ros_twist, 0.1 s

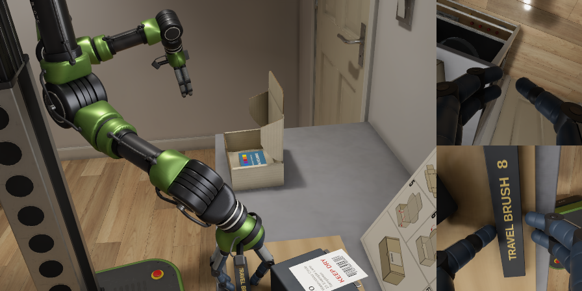R 333 -502 803, -2 -3 -100, -98 21 1, 34, tips 0 -22 143, 12 25 145, -12 31 146. L 370 252 932, 13 -17 -98, 2 99 -17, 14, tips 0 16 146, 12 -15 147, -12 -16 147. Base. Camera 193 -1073 1423, 18 86 -47, 97 -25 -9

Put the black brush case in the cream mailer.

right_twist: {linear: {x: 0.001, y: 0.002, z: -0.006}, angular: {x: 0.00, y: 0.00, z: 0.00}}
right_gripper: {position: 0.030}
right_thumb: {thumb_x: 0.000, thumb_y: 0.000, thumb_z: 0.000}
right_index: {index_x: 0.000, index_y: 0.000, index_z: 0.000}
right_middle: {middle_x: 0.000, middle_y: 0.000, middle_z: 0.000}
left_twist: {linear: {x: 0.000, y: 0.000, z: 0.000}, angular: {x: 0.00, y: 0.00, z: 0.00}}
left_gripper: {position: 0.014}
left_thumb: {thumb_x: 0.000, thumb_y: 0.000, thumb_z: 0.000}
left_index: {index_x: 0.000, index_y: 0.000, index_z: 0.000}
left_middle: {middle_x: 0.000, middle_y: 0.000, middle_z: 0.000}
cmd_vel: {linear: {x: 0.000, y: 0.000}, angular: {z: 0.00}}
